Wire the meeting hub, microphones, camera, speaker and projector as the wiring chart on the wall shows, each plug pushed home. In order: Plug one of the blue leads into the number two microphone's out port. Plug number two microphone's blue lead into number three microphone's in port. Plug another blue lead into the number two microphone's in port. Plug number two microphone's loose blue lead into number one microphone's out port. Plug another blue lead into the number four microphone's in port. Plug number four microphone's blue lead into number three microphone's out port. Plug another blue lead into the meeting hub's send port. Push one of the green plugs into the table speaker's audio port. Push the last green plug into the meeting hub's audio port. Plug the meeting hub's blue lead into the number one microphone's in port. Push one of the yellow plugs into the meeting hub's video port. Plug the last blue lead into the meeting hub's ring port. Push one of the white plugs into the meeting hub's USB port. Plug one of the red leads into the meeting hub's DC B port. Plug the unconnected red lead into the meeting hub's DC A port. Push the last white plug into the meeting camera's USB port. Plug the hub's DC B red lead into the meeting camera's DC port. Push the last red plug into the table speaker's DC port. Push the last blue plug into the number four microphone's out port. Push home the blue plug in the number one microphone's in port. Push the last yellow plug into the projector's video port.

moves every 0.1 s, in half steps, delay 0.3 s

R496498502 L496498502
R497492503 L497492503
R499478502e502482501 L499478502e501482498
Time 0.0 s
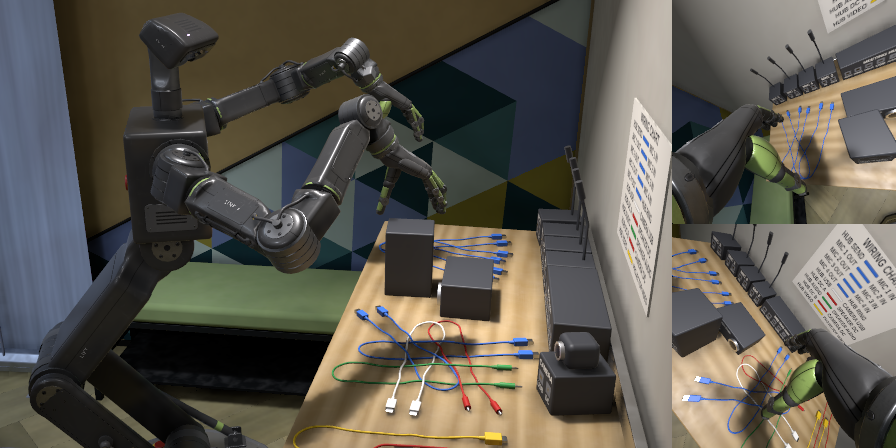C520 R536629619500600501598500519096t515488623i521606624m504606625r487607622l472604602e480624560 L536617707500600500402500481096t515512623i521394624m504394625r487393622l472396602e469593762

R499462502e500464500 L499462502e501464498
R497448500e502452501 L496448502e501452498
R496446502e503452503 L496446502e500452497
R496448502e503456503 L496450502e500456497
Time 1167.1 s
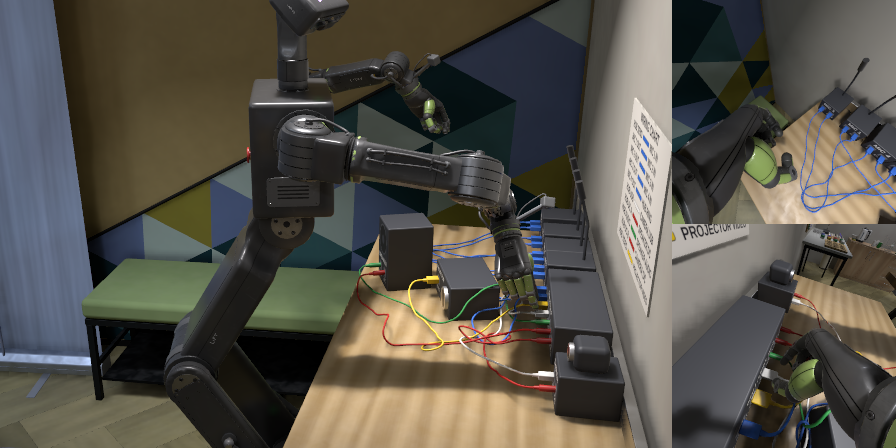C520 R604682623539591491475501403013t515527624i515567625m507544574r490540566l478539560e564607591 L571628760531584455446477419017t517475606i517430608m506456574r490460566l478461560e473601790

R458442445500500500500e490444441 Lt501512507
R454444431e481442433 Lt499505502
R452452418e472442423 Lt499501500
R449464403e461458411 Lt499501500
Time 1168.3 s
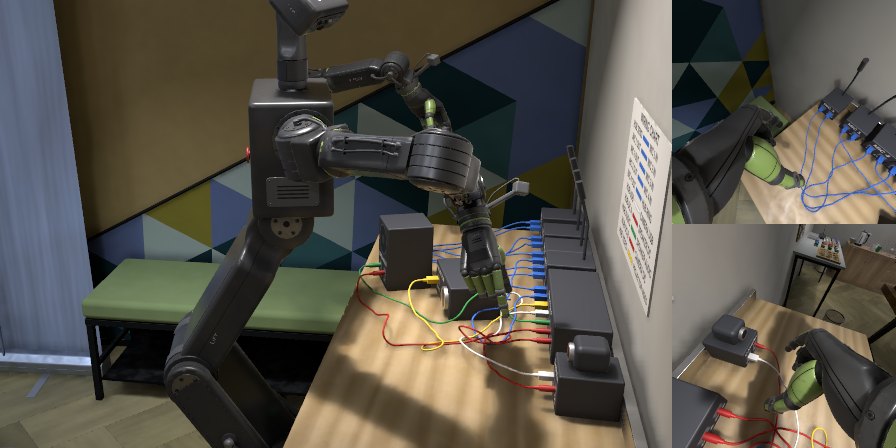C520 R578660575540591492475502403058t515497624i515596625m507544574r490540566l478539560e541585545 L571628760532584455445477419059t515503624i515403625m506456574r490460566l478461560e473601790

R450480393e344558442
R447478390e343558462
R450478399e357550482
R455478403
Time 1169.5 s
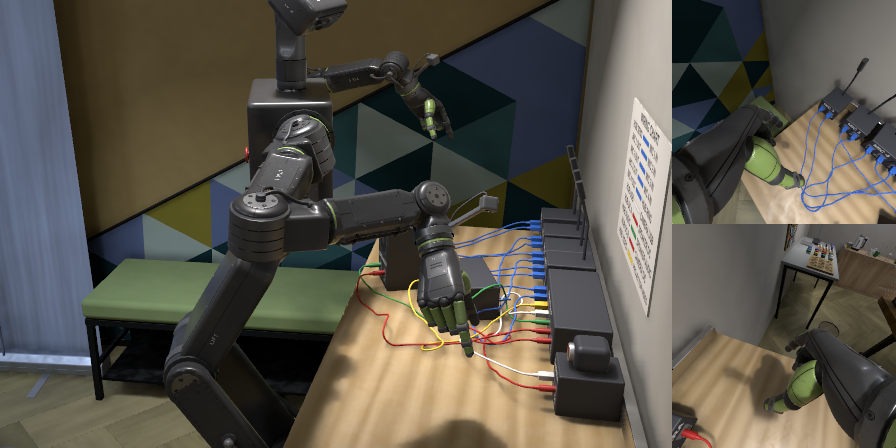C520 R554650525540591491475502403058t515497624i515596625m507544574r490540566l478539560e472604524 L571628759532584455445477419059t515503624i515403625m506456574r490460566l478461560e473601790

hold
R500500503
L502500501
R502500501
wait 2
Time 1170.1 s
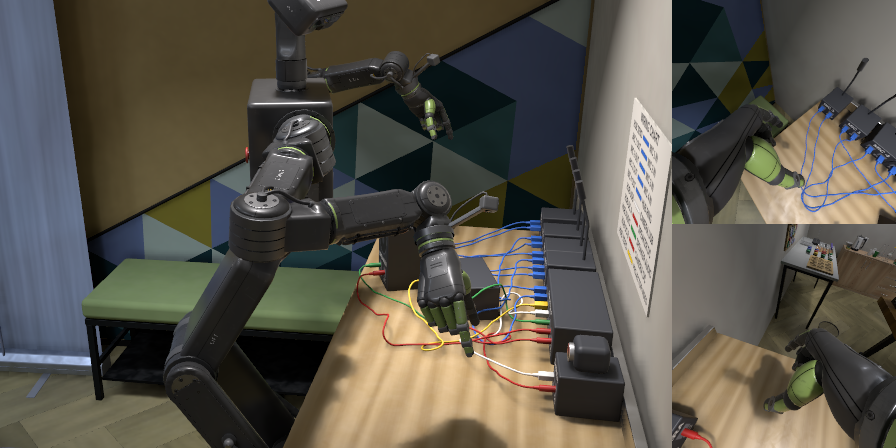C520 R554650526540591491475502403058t515497624i515596625m507544574r490540566l478539560e472604523 L571628759532584455445477419059t515503624i515403625m506456574r490460566l478461560e473601790

hold
hold
hold
hold
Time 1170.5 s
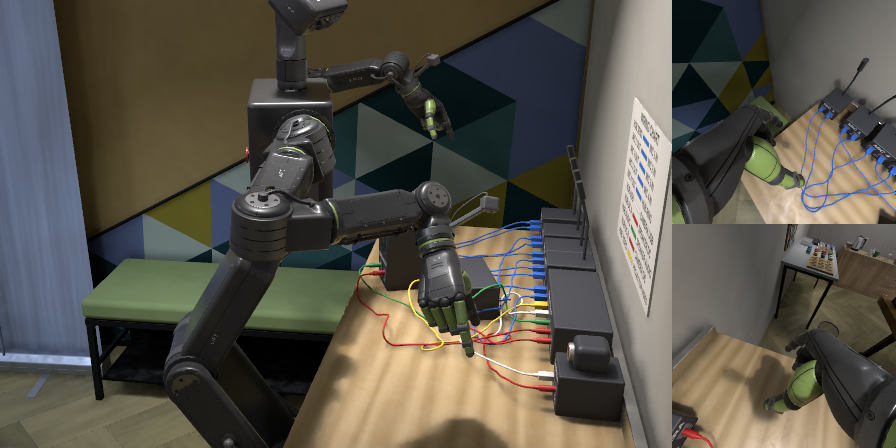C520 R555650526540591491475502403058t515497624i515596625m507544574r490540566l478539560e472604523 L571628759532584455445477419059t515503624i515403625m506456574r490460566l478461560e473601790

hold
hold
hold
hold
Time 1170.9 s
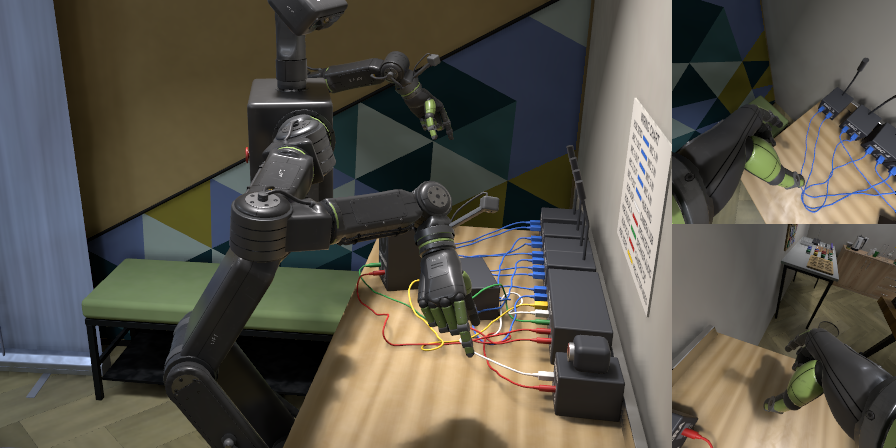C520 R555650526540591491475502403058t515497624i515596625m507544574r490540566l478539560e472604523 L571628759532584455445477419059t515503624i515403625m506456574r490460566l478461560e473601790

done
